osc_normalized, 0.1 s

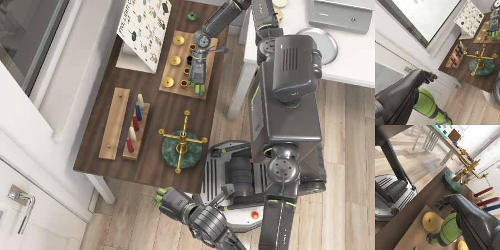R 269 -285 52, 1 0 -100, 7 100 0, 67, tips 15 6 124, 24 88 125, 7 88 125, -10 40 66, -21 39 60. L 360 323 400, 0 0 -100, -76 64 0, 96, tips 15 12 123, 21 -106 124, 4 -106 125, -13 -107 122, -28 -104 102. Base. Camera 382 533 1448, -4 -41 -91, -100 -1 5

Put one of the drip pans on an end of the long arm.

[0.000, 0.000, 0.000, 0.000, 0.000, 0.000, -0.39, 0.000, 0.000, 0.000, 0.000, 0.000, 0.000, 0.000, 0.000, 0.000, 0.000, 0.000, 0.000, 0.000, 0.000, 0.000, 0.000, 0.000, 0.000, 0.000, 0.000, 0.000, -1.00, 0.000, 0.000, 0.000, 0.000, 0.000, 0.000, 0.000, 0.000, 0.000, 0.000, 0.000, 0.000, 0.000, 0.000, 0.000, 0.000, 0.000, 0.000]
